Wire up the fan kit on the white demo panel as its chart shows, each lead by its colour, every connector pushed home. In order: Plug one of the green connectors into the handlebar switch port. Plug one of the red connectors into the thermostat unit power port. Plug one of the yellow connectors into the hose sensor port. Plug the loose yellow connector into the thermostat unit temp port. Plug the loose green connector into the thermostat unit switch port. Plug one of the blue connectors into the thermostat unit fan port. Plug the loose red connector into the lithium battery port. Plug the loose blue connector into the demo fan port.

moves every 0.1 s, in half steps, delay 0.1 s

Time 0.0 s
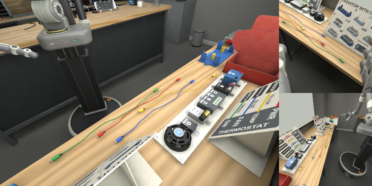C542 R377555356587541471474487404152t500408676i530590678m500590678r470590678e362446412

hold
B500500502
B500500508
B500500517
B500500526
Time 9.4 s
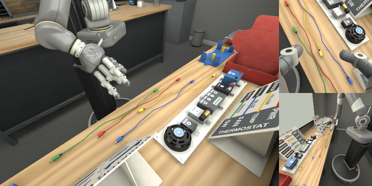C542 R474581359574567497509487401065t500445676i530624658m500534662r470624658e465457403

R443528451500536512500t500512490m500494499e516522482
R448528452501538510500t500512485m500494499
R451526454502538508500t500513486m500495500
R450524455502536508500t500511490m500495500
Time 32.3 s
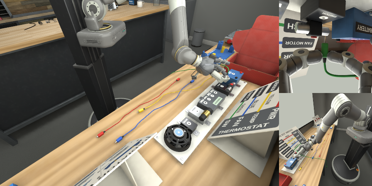C542 R612610397589541481522498598008t500482658i530594676m500513661r470595676e529498459

hold
hold
hold
hold
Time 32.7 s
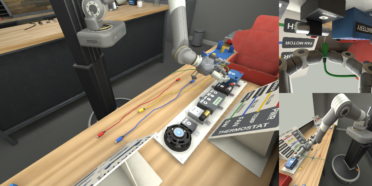C542 R612610397589541481522498598008t500482658i530594676m500513661r470595676e529498459

hold
hold
hold
hold
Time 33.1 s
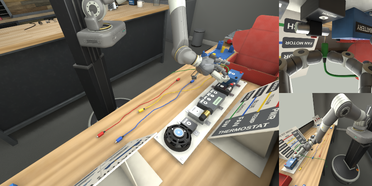C542 R612610397589541481522498598008t500482658i530594676m500513661r470595676e529498459

hold
hold
hold
hold
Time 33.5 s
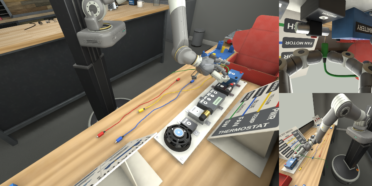C542 R612610397589541481522498598008t500482658i530594676m500513661r470595676e529498459

hold
hold
hold
hold
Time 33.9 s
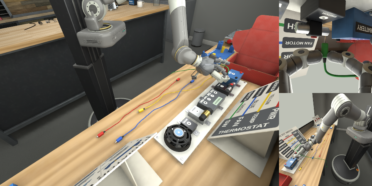C542 R612610397589541481522498598008t500482658i530594676m500513661r470595676e529498459

hold
hold
hold
hold
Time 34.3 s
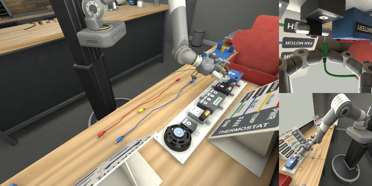C542 R612610397589541481522498598008t500482658i530594676m500513661r470595676e529498459

hold
hold
hold
hold
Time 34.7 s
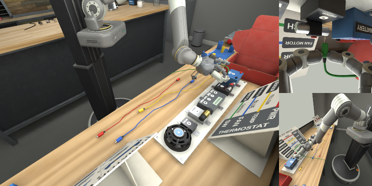C542 R612610397589541481522498598008t500482658i530594676m500513661r470595676e529498459

hold
hold
hold
hold
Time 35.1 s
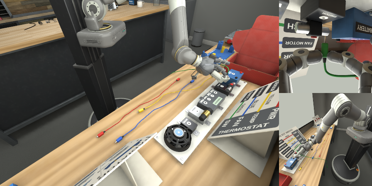C542 R612610397589541481522498598008t500482658i530594676m500513661r470595676e529498459

hold
hold
hold
hold
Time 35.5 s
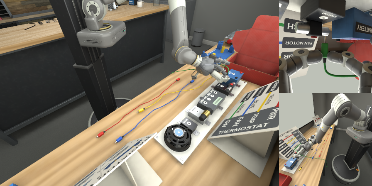C542 R612610397589541481522498598008t500482658i530594676m500513661r470595676e529498459

hold
hold
hold
hold
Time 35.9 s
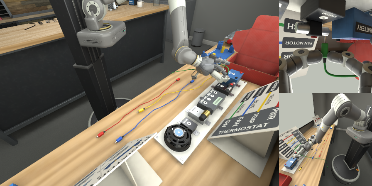C542 R612610397589541481522498598008t500482658i530594676m500513661r470595676e529498459

hold
hold
hold
hold
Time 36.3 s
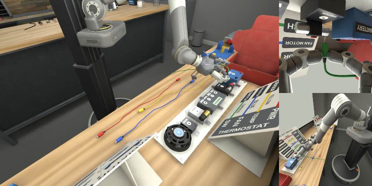C542 R612610397589541481522498598008t500482658i530594676m500513661r470595676e529498459

hold
hold
hold
hold
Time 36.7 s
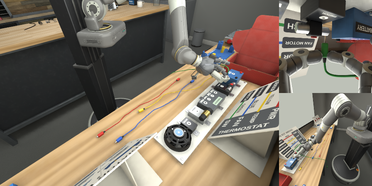C542 R612610397589541481522498598008t500482658i530594676m500513661r470595676e529498459

hold
hold
hold
hold
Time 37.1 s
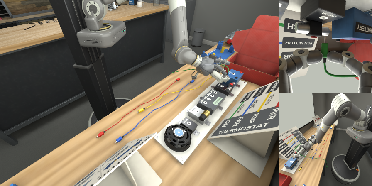C542 R612610397589541481522498598008t500482658i530594676m500513661r470595676e529498459

hold
hold
hold
hold
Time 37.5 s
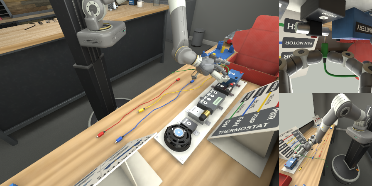C542 R612610397589541481522498598008t500482658i530594676m500513661r470595676e529498459

hold
hold
hold
hold
